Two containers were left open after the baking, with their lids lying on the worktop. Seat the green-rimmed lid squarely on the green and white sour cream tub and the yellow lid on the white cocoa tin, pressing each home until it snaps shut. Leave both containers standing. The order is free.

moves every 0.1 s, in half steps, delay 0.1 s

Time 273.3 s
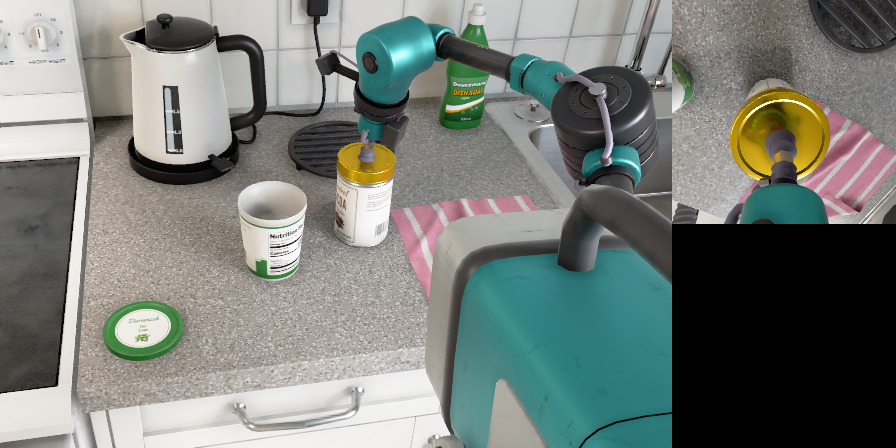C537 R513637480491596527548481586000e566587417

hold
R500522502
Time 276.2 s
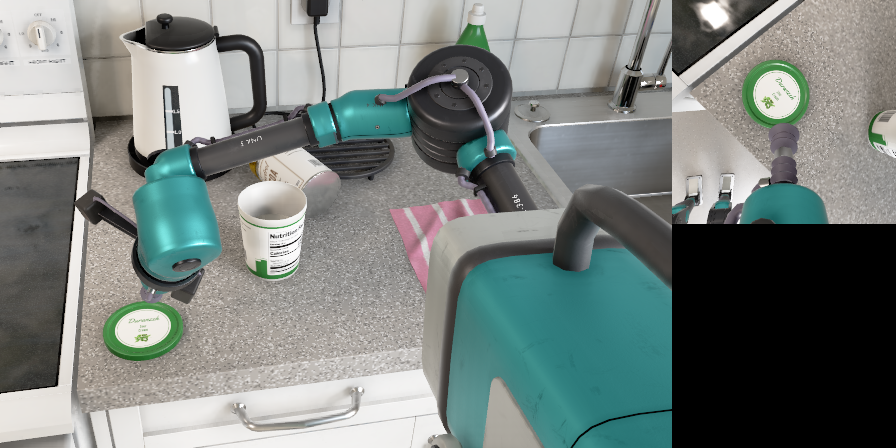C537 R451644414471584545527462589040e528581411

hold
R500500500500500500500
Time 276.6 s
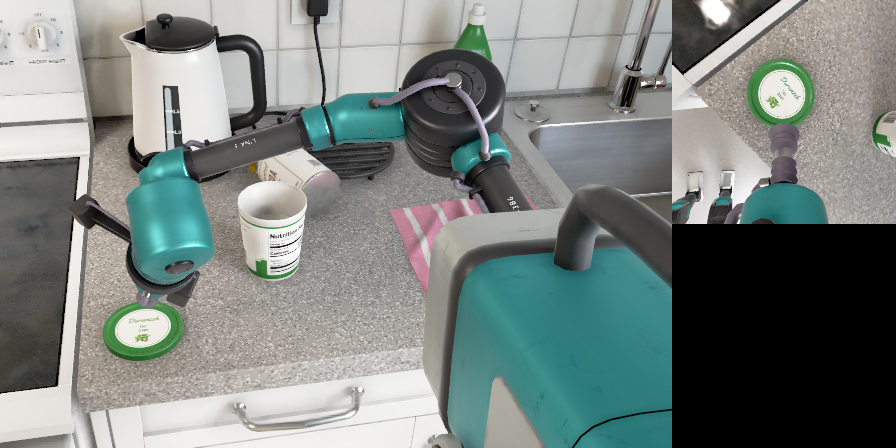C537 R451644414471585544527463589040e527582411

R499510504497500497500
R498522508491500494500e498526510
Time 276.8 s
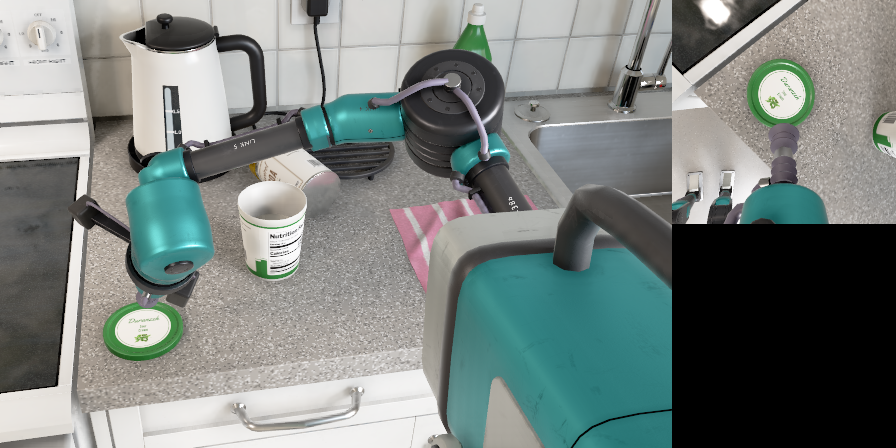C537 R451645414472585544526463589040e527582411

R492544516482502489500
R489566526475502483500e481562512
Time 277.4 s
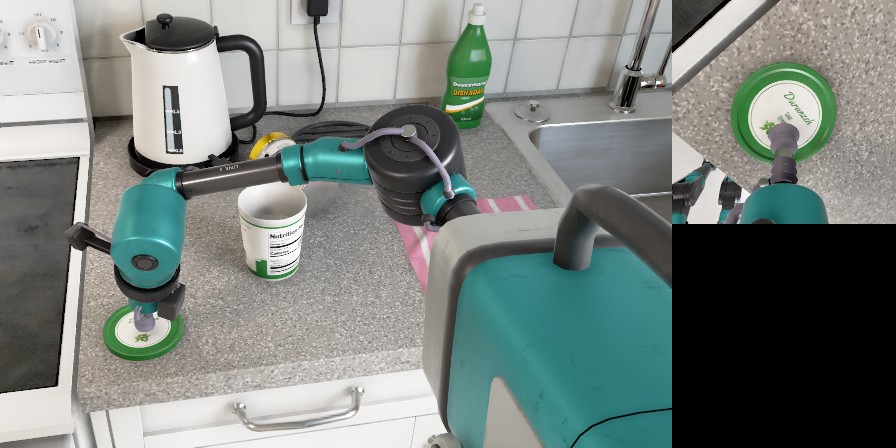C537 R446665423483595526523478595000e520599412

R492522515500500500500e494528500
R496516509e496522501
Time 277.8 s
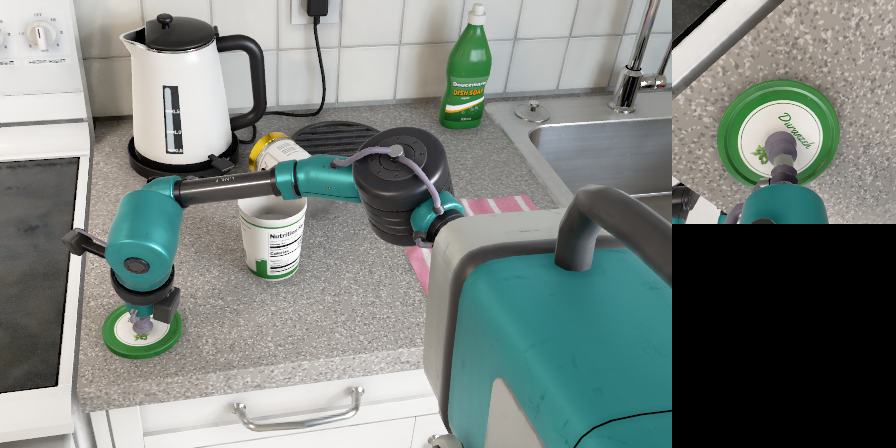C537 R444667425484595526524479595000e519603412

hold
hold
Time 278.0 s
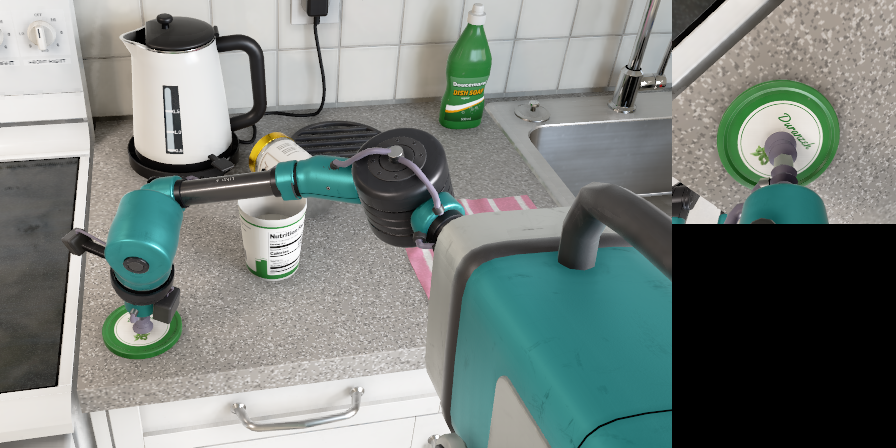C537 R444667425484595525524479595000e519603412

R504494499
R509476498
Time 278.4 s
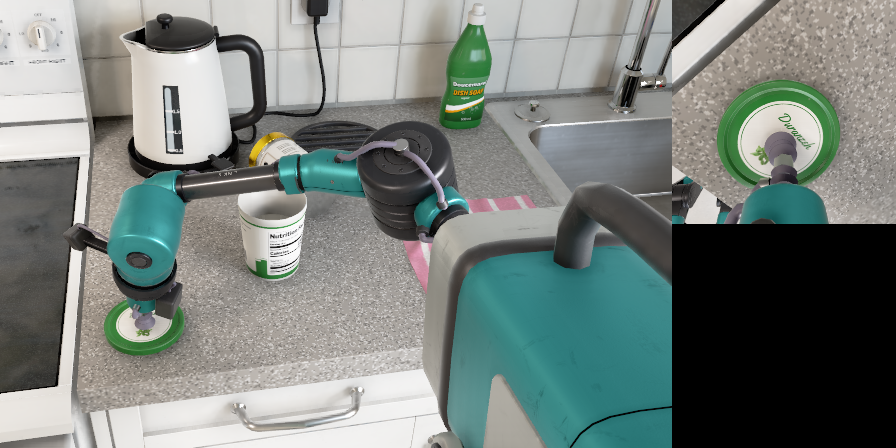C537 R447661425484595526523478595000e522599413

R544412523503500503500e558458517
R551416534506500501500e566468517
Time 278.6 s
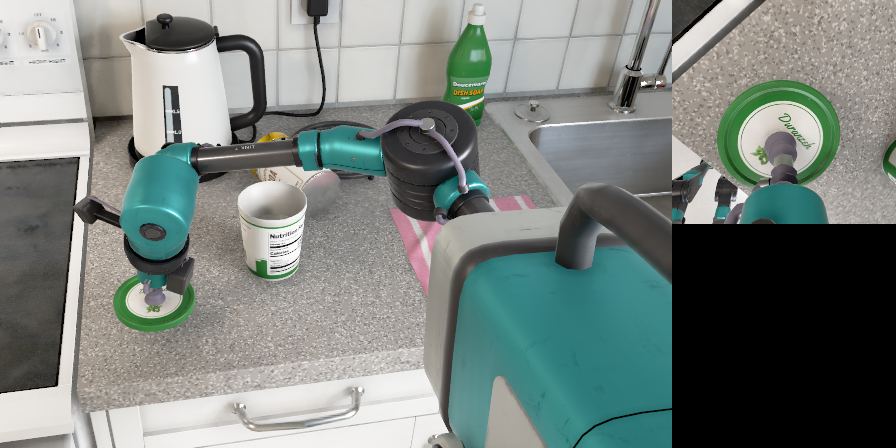C537 R451652428482594527524477594000e528595415

R558420541507500504500
R559426544507500504500
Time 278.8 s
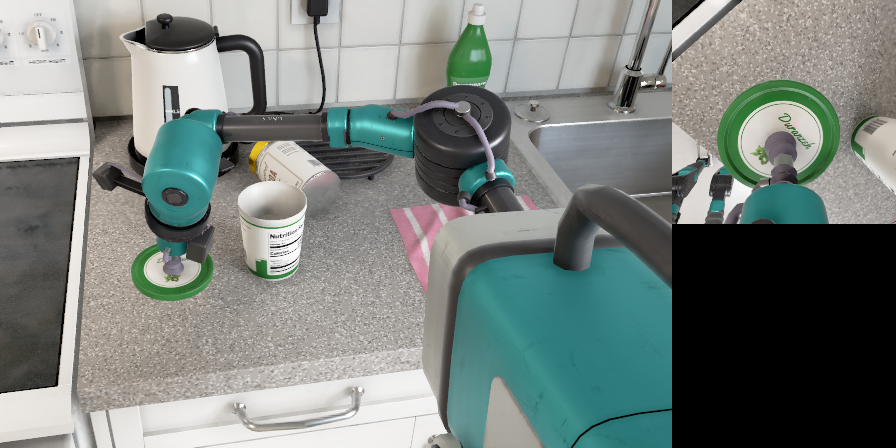C537 R458642432481593530524475594000e536591417

R556438541507500504500
R548450537507500504500
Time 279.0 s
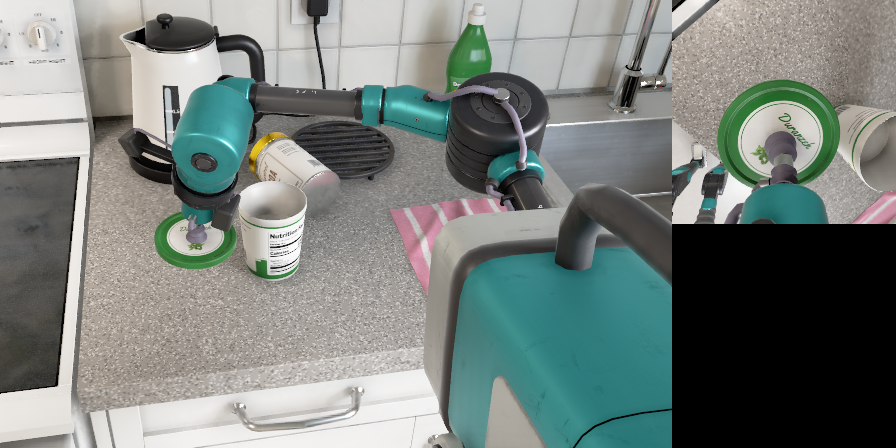C537 R464635437479592532524473593000e543589418

R537466526505500503500
R523480516506500501500
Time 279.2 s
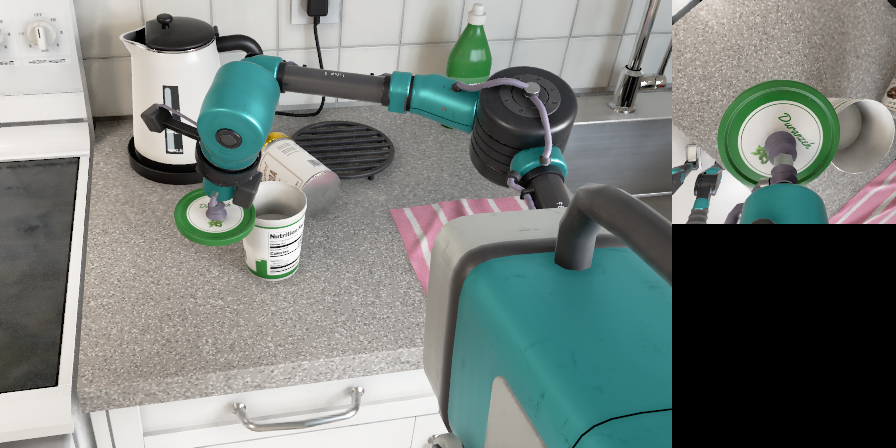C537 R468631440478592534524472593000e548588418

R508492508504500501500
R501498502
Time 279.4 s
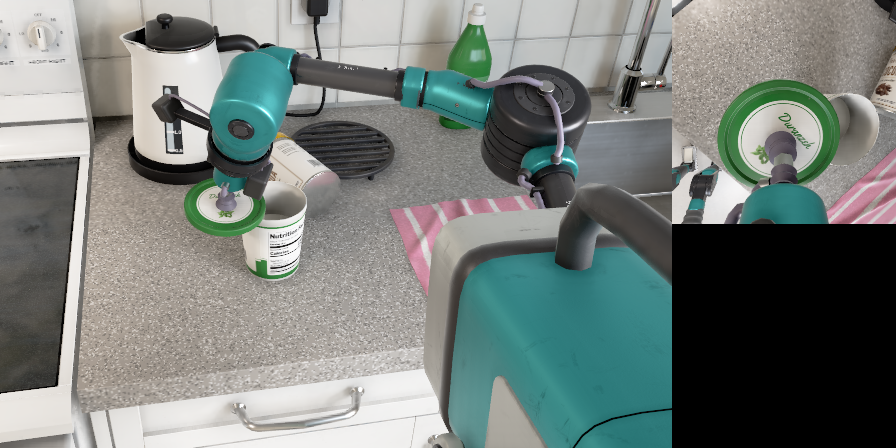C537 R470630441478591535524471592000e549588418

hold
R500500500
R501500502
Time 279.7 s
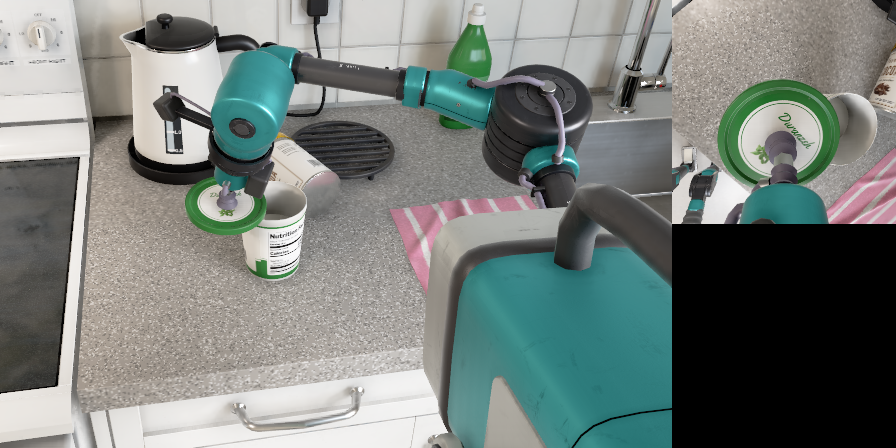C537 R470630441478591535525471592000e549588418

R508502510502500500500
R518504519503500503500
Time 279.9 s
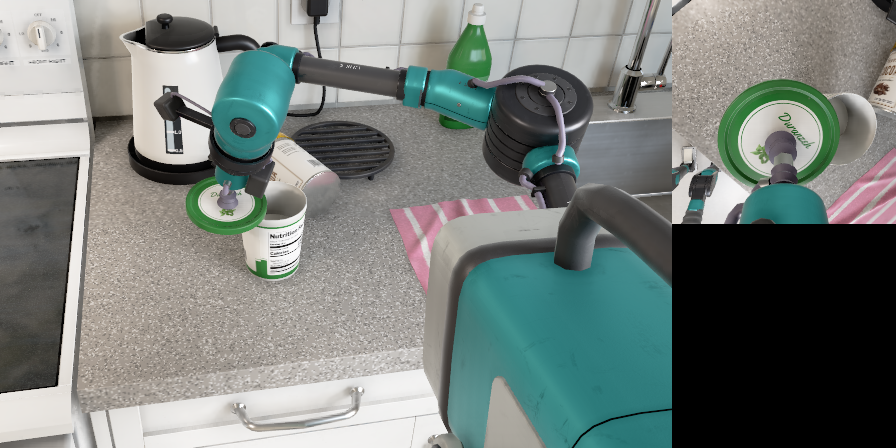C537 R470630442478591535525470592000e550588418

R532508535505500503500
R545512551507500506500e546526507
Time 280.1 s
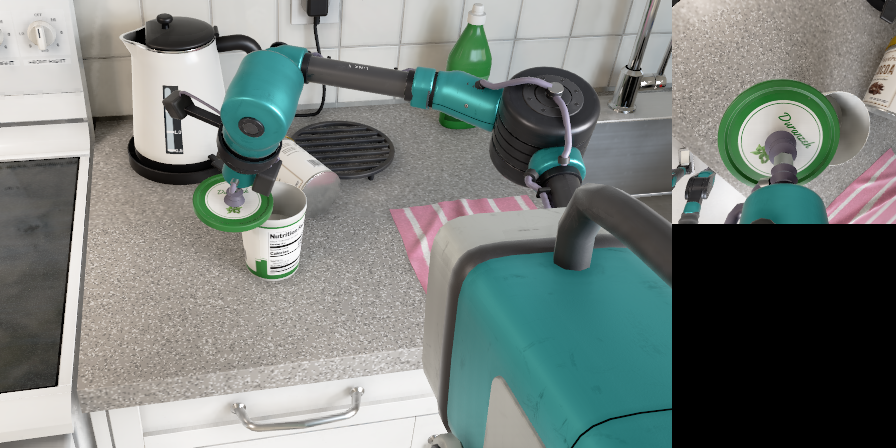C537 R474631445477590536525469592000e554589419

R546516553507500506500
R540520547505500503500
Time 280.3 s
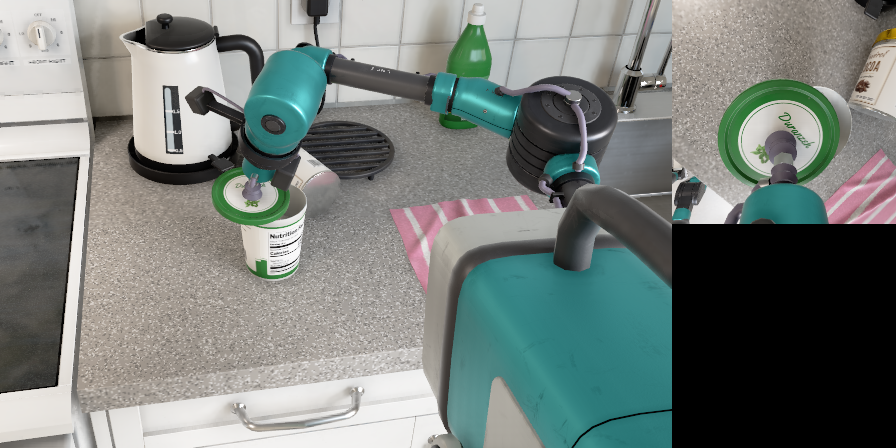C537 R479633451475589538526468591000e559593420

R526520535505500503500
R517520523
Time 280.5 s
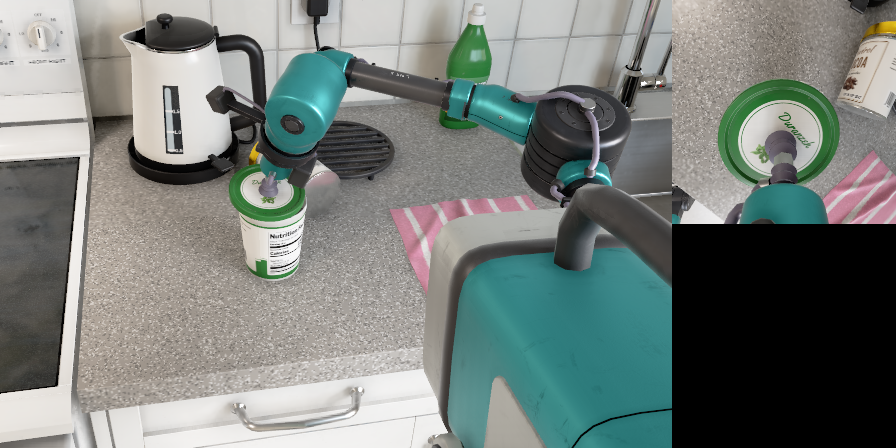C537 R482635456474588540526467591000e562594420

R509516513
R500510506
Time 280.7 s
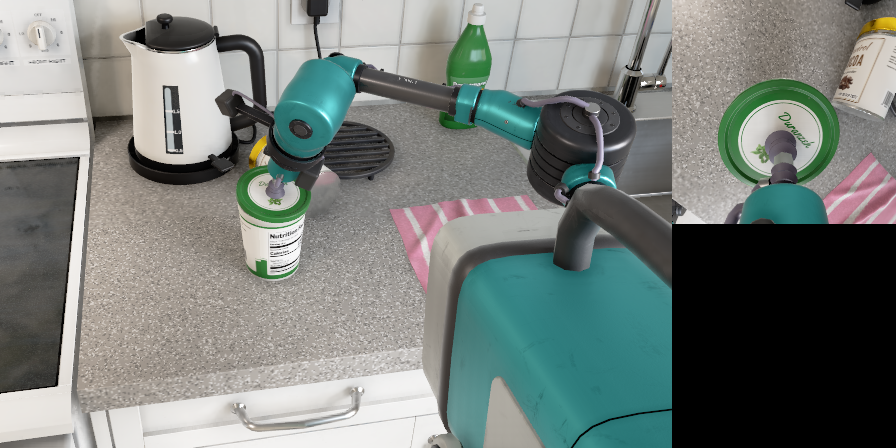C537 R483637457473588540526467591000e563595420

R497506505
R494504509
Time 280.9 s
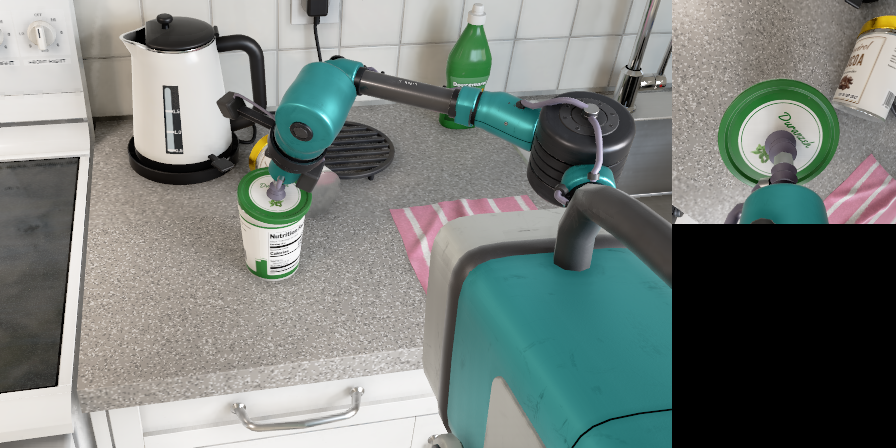C537 R483638458474588540526467591000e562595420

R494502509
R494500507
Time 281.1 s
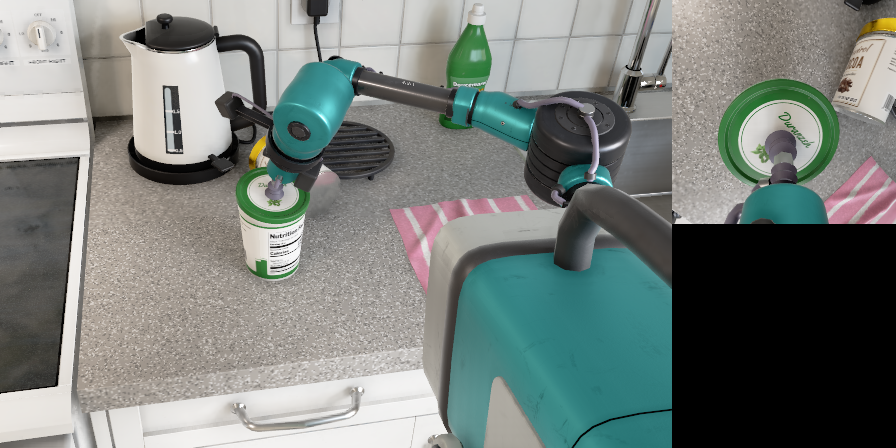C537 R482638459474588540526467591000e561595420

R497502505495500497500
R499506506489500493500
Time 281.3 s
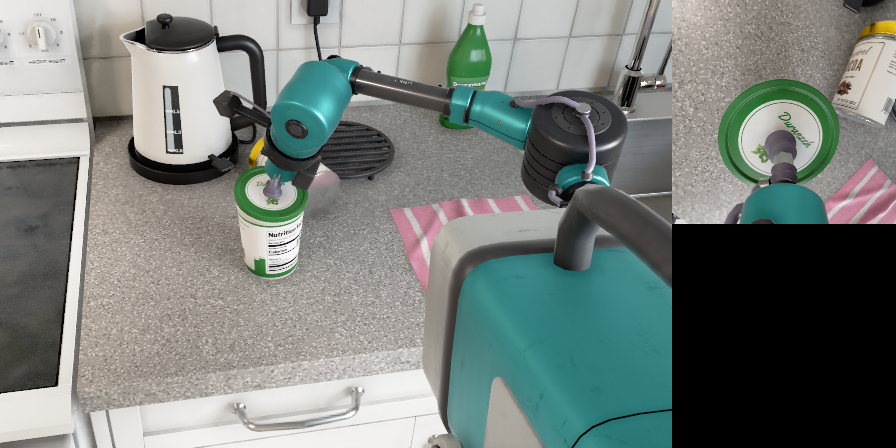C537 R482638459475589538526468591000e560595420

R497508503486500490500
R500508502486500490500
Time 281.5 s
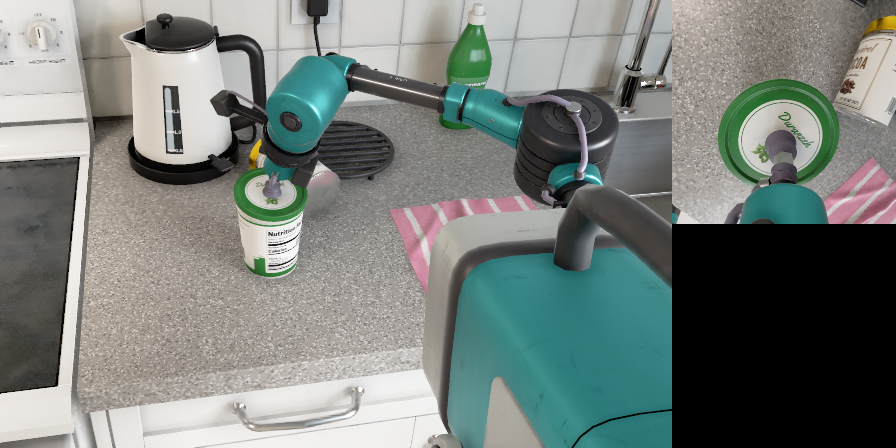C537 R482639460478592533524472593000e557595420

R500508500486500490500
R500506500485500492500
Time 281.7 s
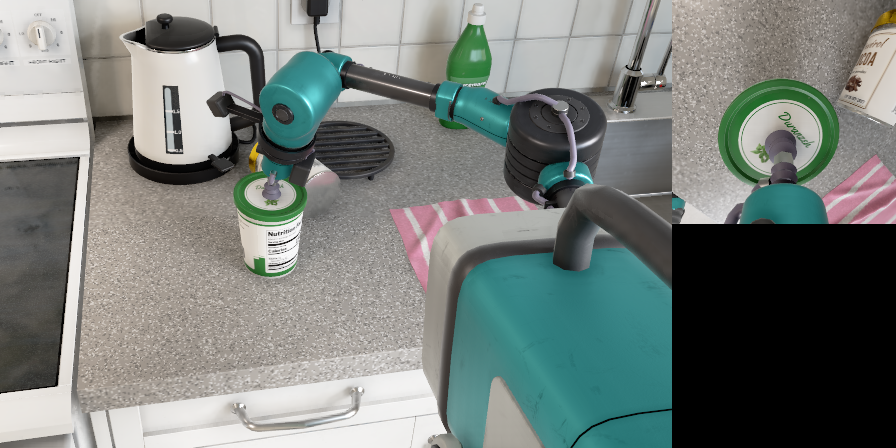C537 R482640460482594528523477594000e555595420

R500506500
R500506500498500500500
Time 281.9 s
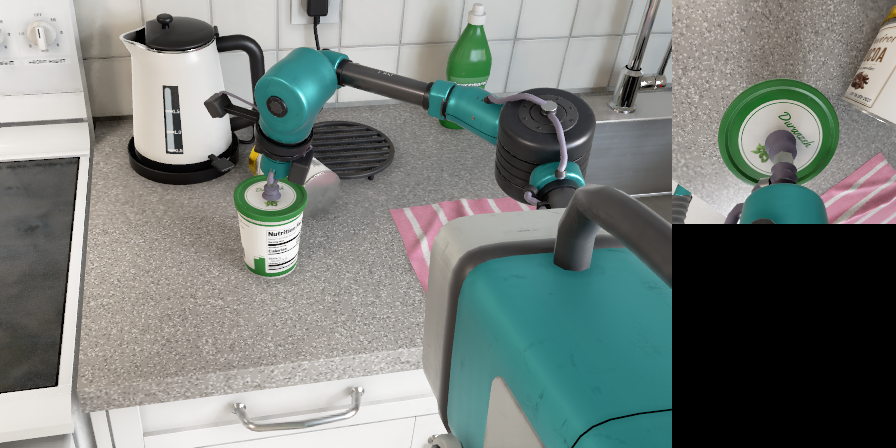C537 R481640460483596524523480595000e553595420

R500510500
R500516502
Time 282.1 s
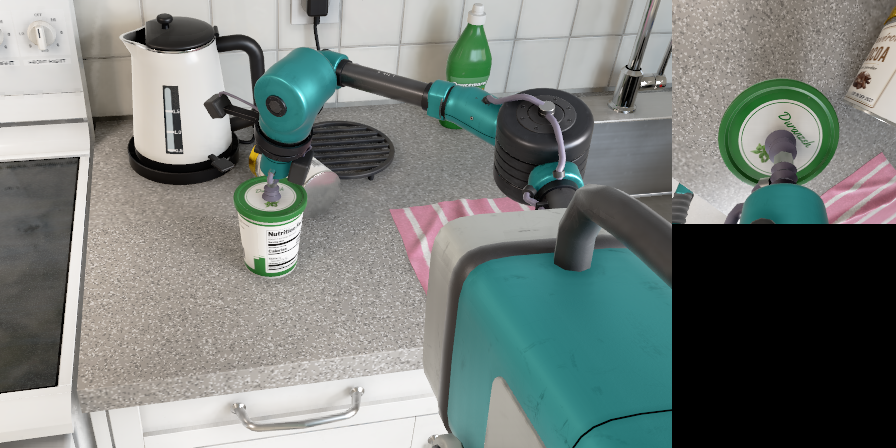C537 R482641460484596524523480595000e553595420

R498522501
R497526503
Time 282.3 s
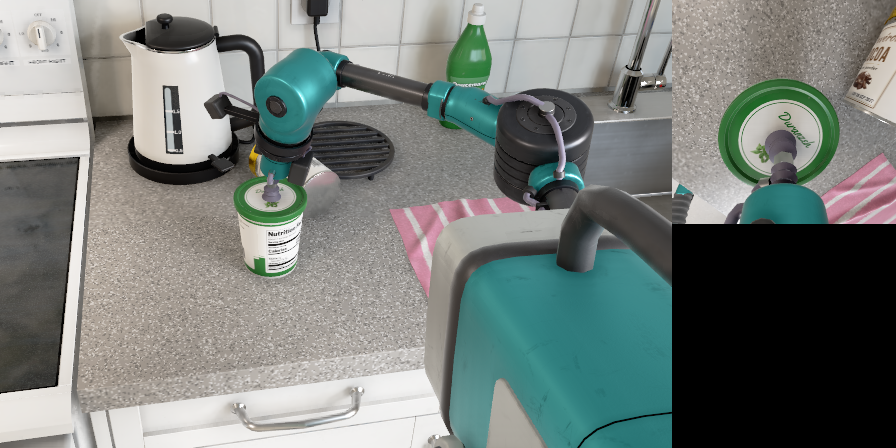C537 R481641460483596524523480595000e553595420

R499526504
R500524502
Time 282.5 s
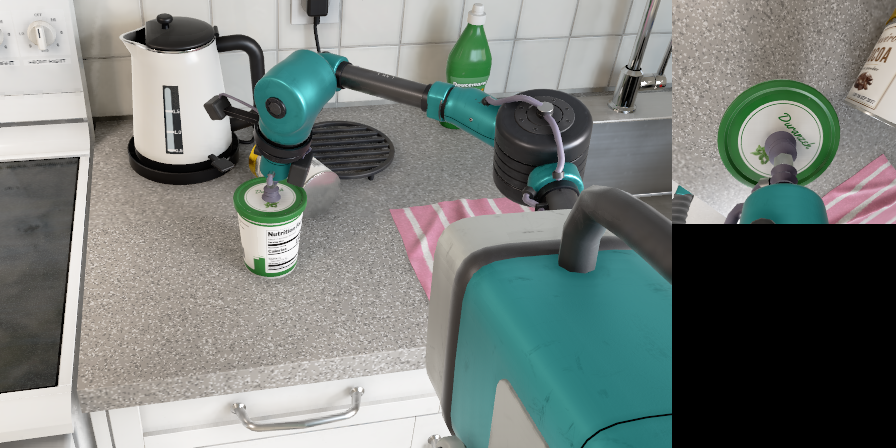C537 R481641460483596524523480595000e552595420

R500522502
hold
R500520502500500498530
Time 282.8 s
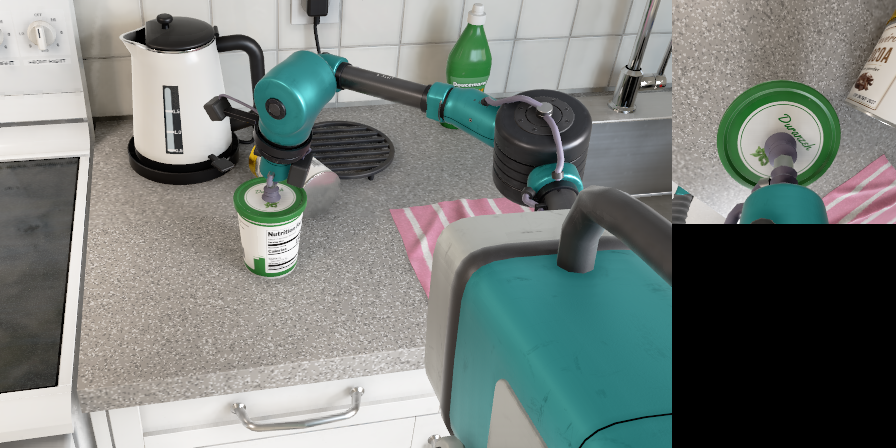C537 R481642460483596524523480595000e552595420

R500508500
R503490497504500501500
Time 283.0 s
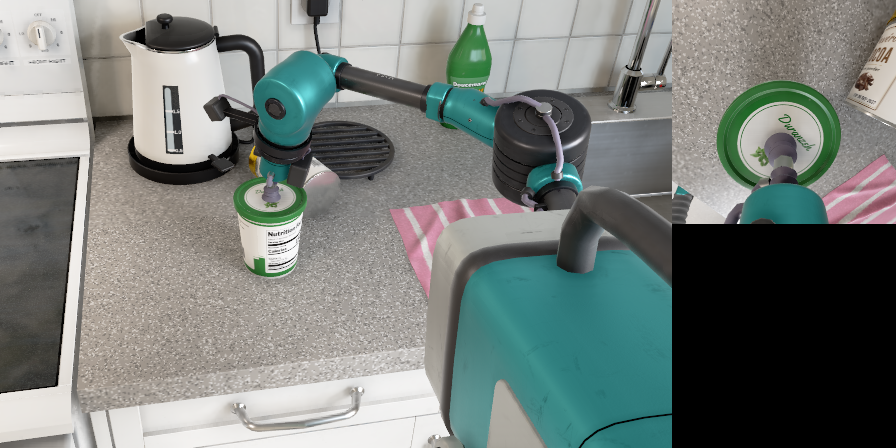C537 R481642460484596523523481595000e552595420

R509462488511500507500
R514440479518500511500e546488497
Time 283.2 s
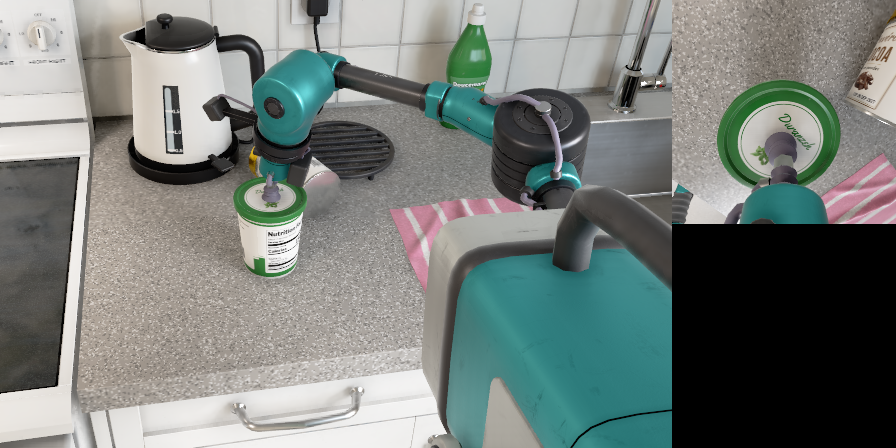C537 R482640459483595525523479595040e555594420

R517438475523500514500
R517448473525502517500
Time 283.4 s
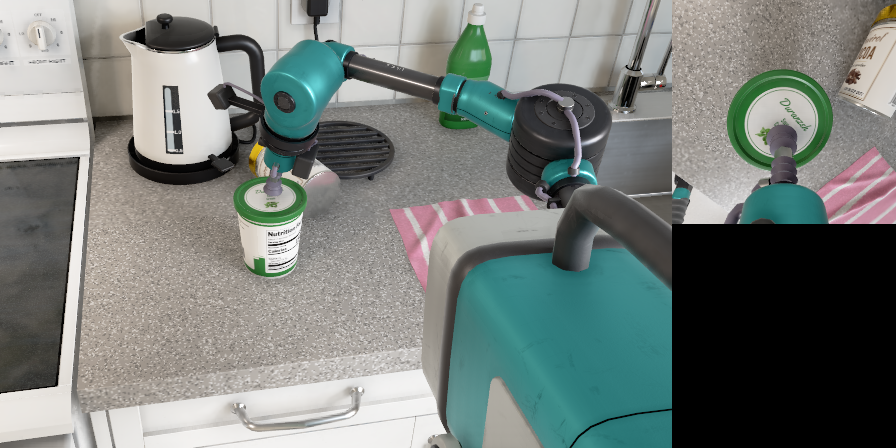C537 R483632457479592532524473593040e561593419

R518456471527500517500
R518462471527500517500
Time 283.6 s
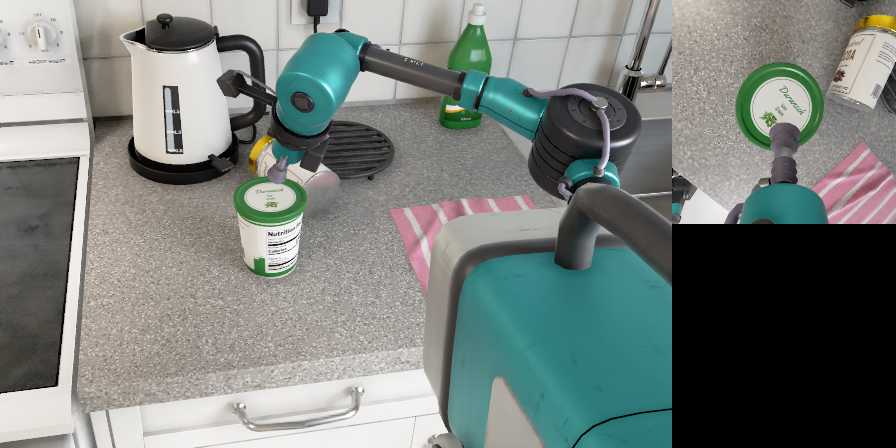C537 R485627454473587541526465590040e567593419

R518468471527500517500
R517472473527500517500
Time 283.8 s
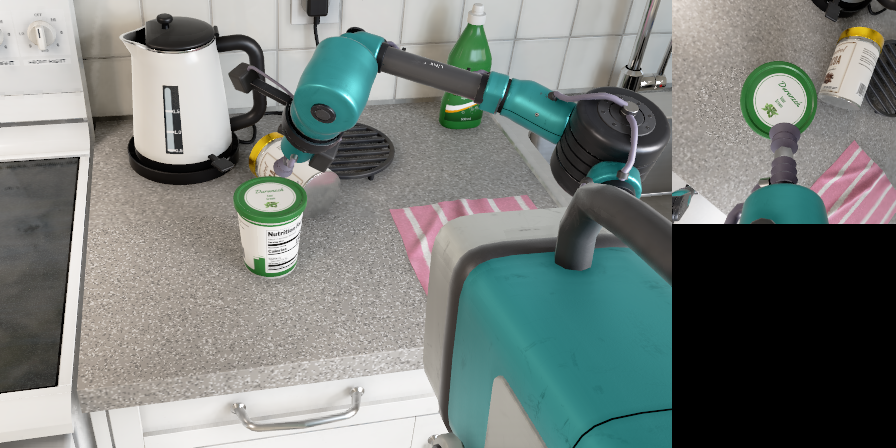C537 R487623450467580550529458586040e573594418

R516474477523502514500
R514478479520502511500
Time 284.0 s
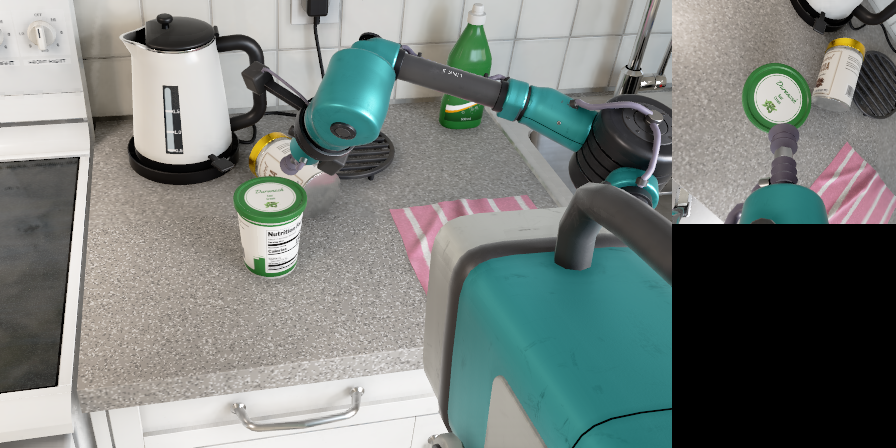C537 R489620448462572558532452581040e577595417

R508486485515500508500
R504494491509500504500
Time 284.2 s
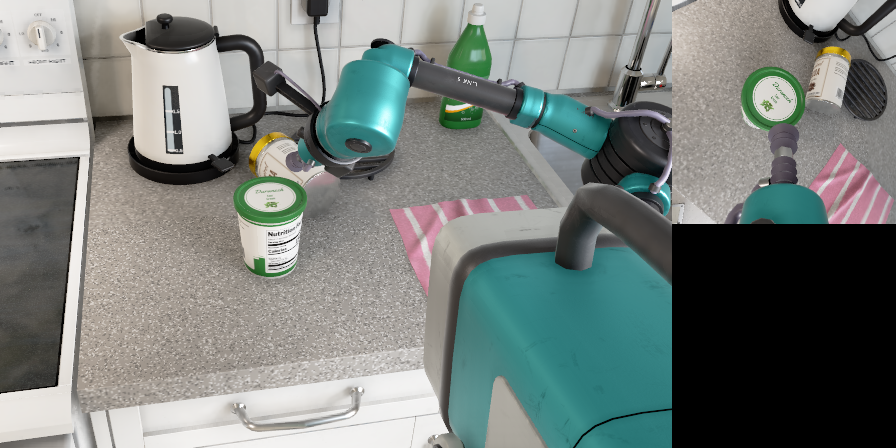C537 R491618445460566563534447578040e579596416

R503498497
hold
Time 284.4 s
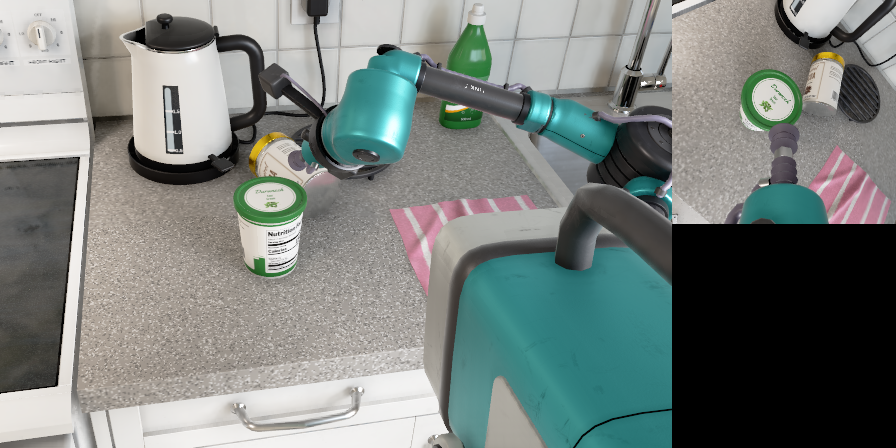C537 R491617445459564565535446576040e580597416

hold
hold
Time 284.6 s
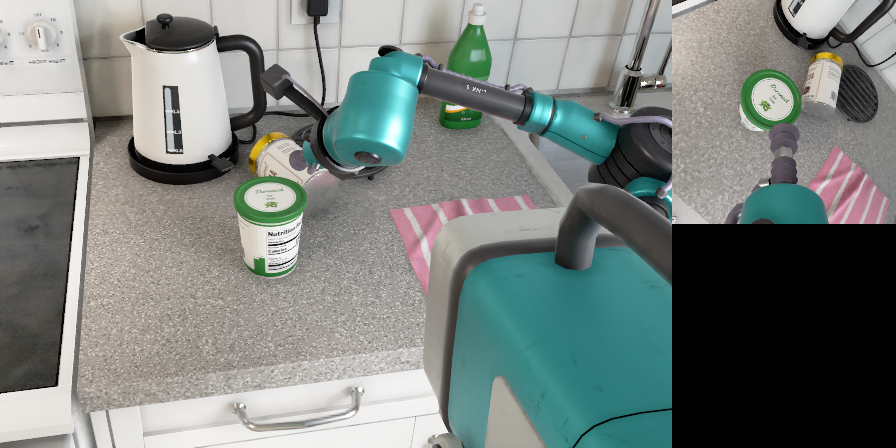C537 R491617445459564565535446576040e580597416

R499506510499500496500
R500510523496500491500
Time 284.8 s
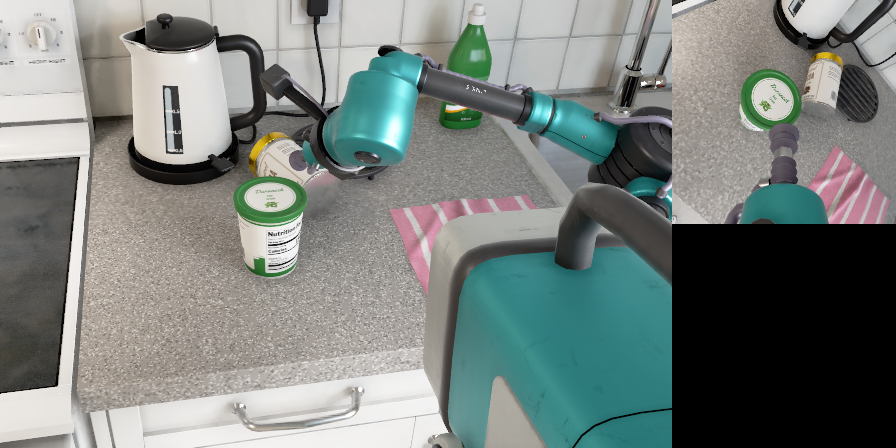C537 R491617446460565565534445576040e579597416

R500520539490500481500
R502528556486500474500
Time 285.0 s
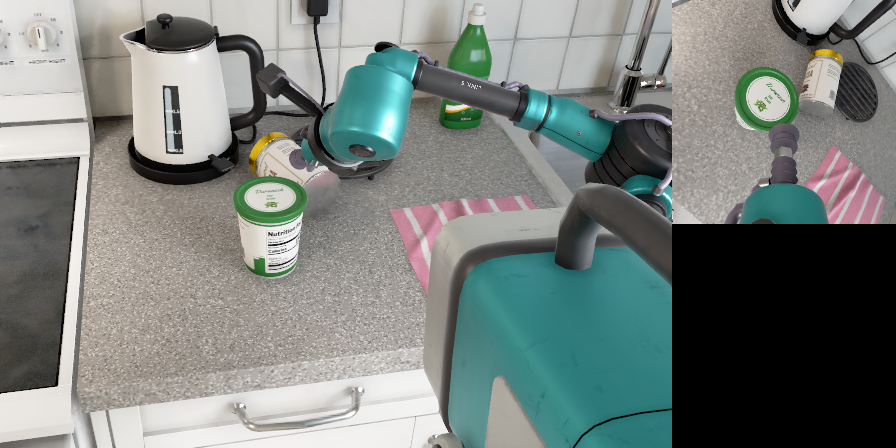C537 R491619450464570562531446578040e577595417

R502532565485500469500
R504536567486500467500e450488510
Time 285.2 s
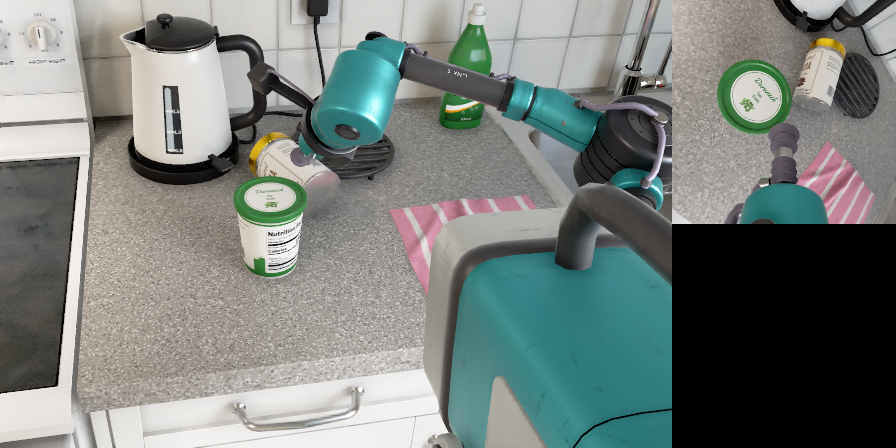C537 R492623457473577558525447581040e573593418

R503538569486500467500e444490509
R503540569485500469500e436492509
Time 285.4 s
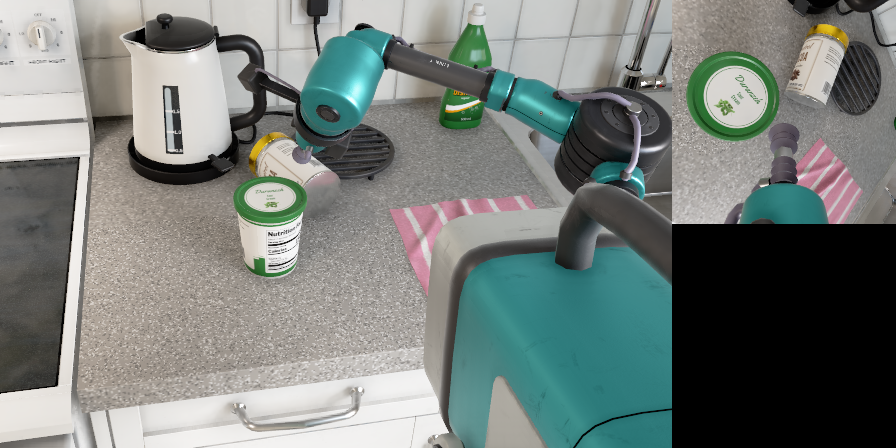C537 R492627465483583553518449584040e566592419

R502540566485500469500e428498507
R502542566485500469500
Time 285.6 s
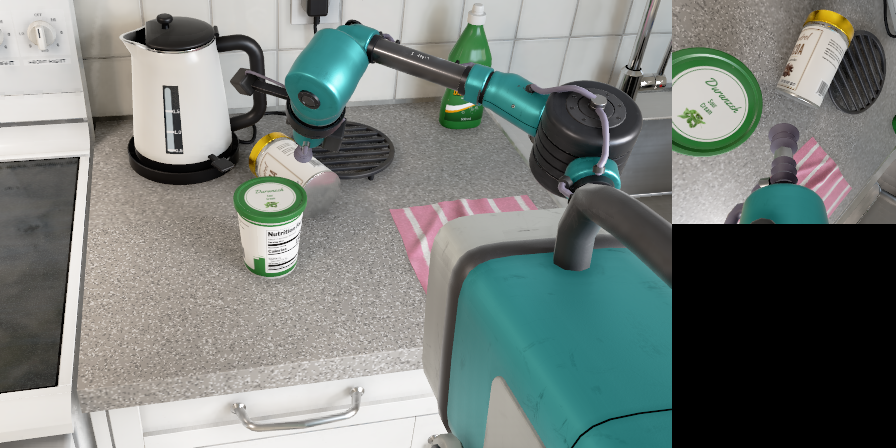C537 R492632472493587548512453587040e558592419

R503542563486500472500
R503536552487500476500
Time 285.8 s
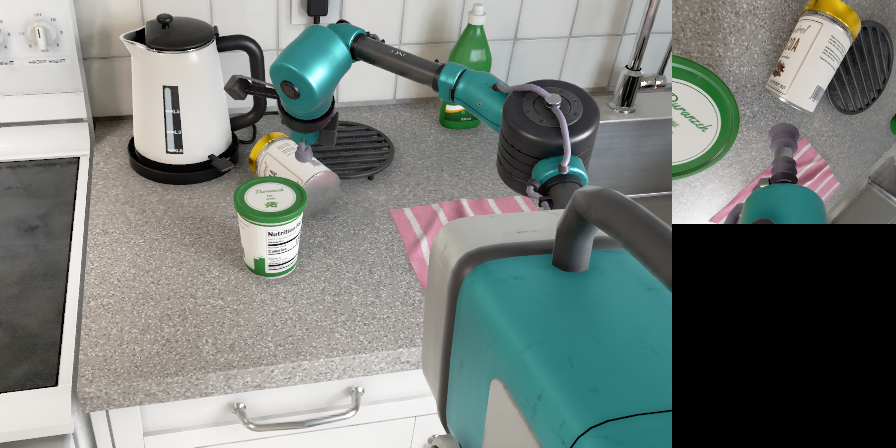C537 R492636479503590543507457590040e549593420

R501526535492500483500
R501516521497500489500
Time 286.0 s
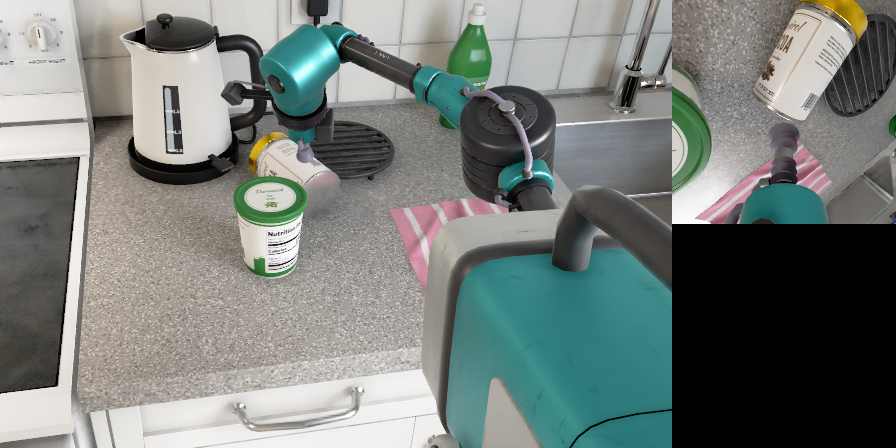C537 R493639483509592539504460592040e541595419

R501506511
hold
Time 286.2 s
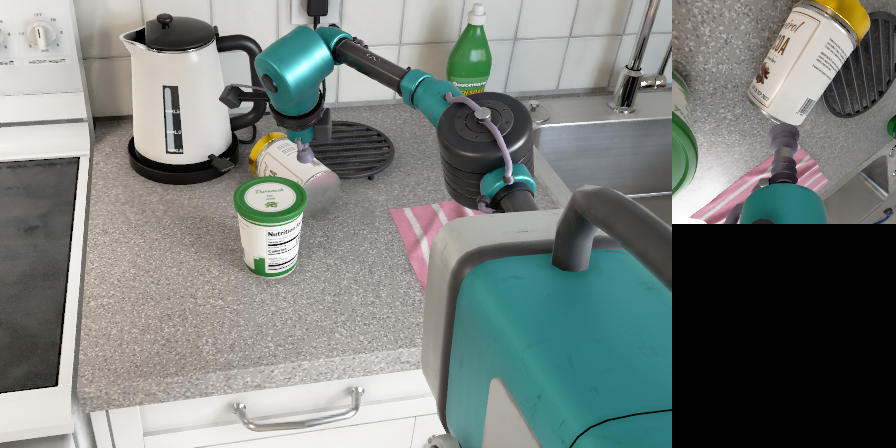C537 R493640485512591539503461592040e538596419

R500500500
R500500500500500500500
hold
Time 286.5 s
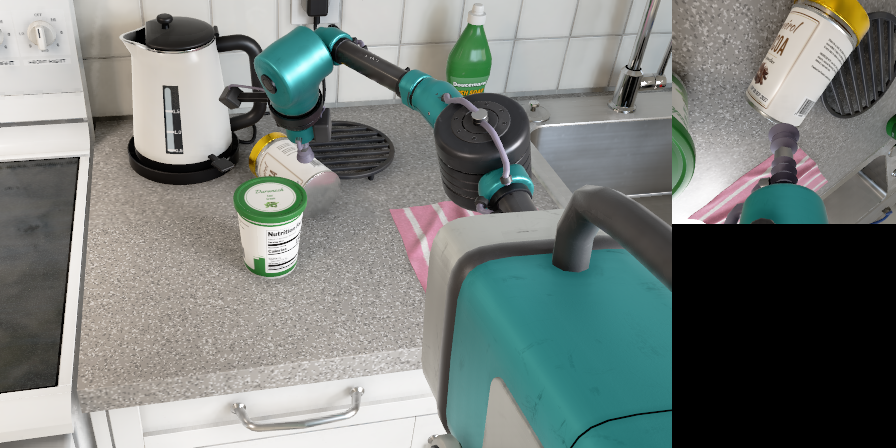C537 R493640485511591539503460592040e538596419

hold
R500510506500500500460
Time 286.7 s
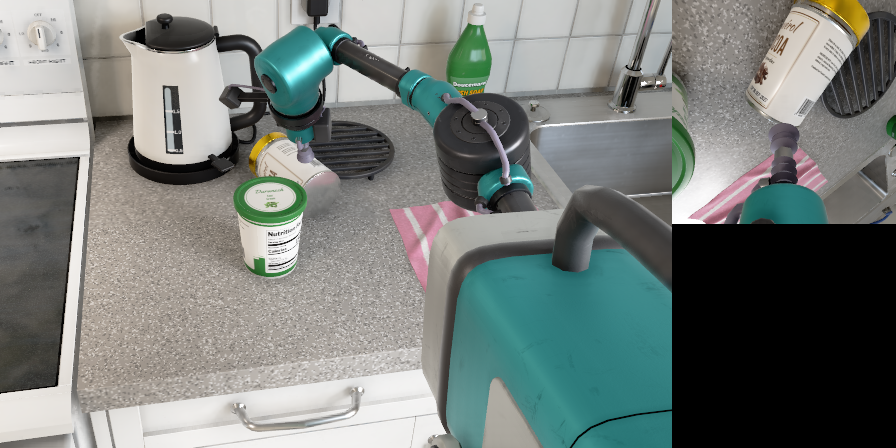C537 R493640485511591539503461592040e538596419

R500522515
R499534518
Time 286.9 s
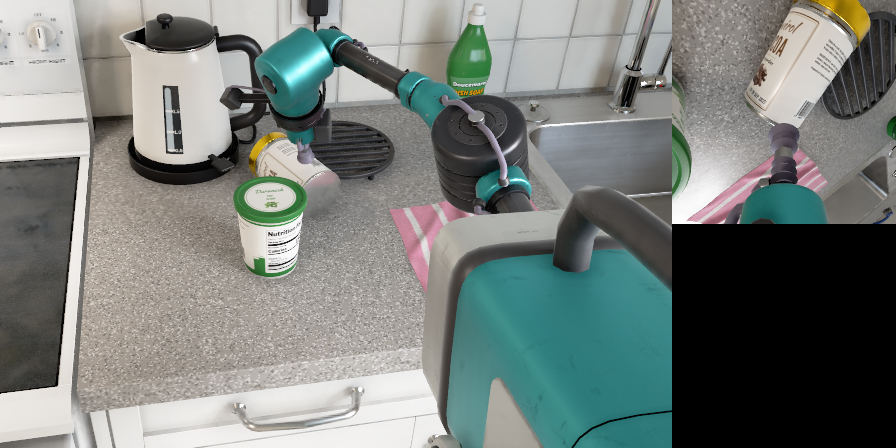C537 R493643486512591539503461592040e537598419

R498538518
R499534514500502500500
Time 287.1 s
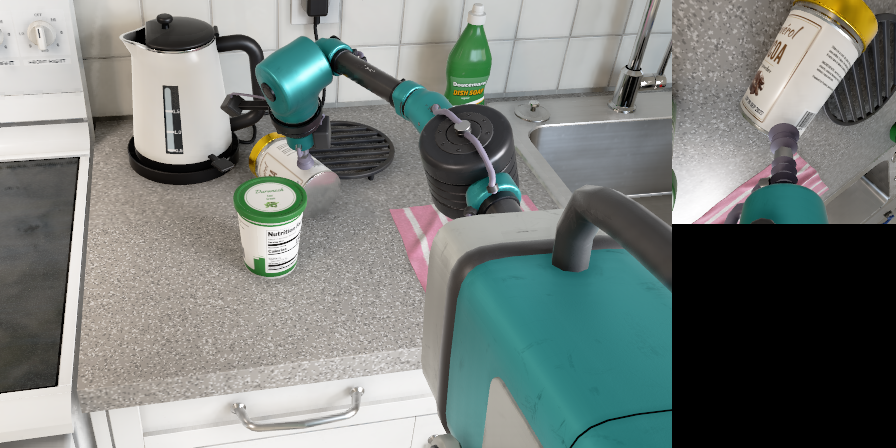C537 R493647488512592539503461592000e534601418

R498524510
R499516506
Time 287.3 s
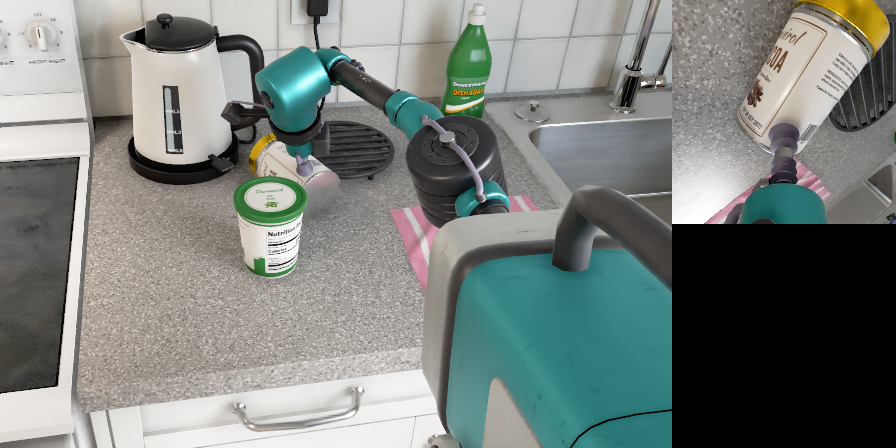C537 R492649489512592538504461592000e532603418

R499512504
hold
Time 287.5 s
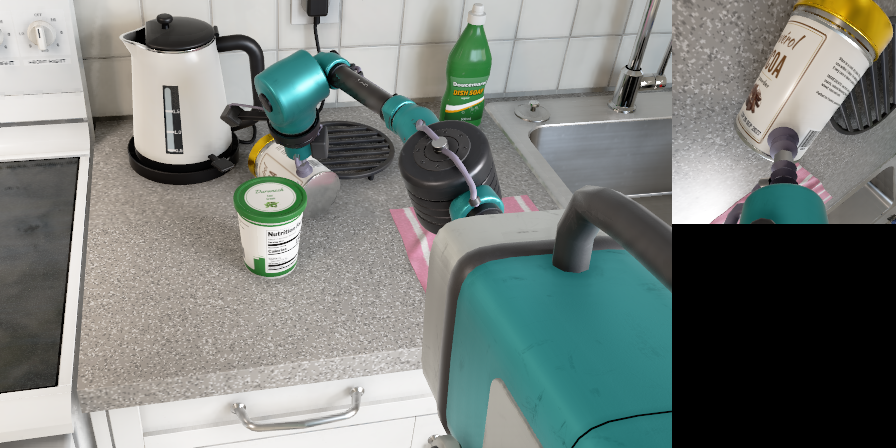C537 R492650489512592538504461592000e530604418

hold
R504498499
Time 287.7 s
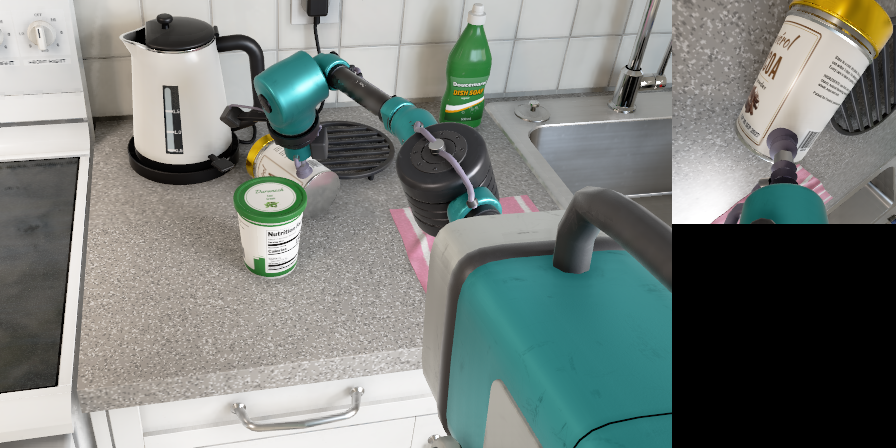C537 R492650489512592538504461592000e530604418

R508488494
R518478478
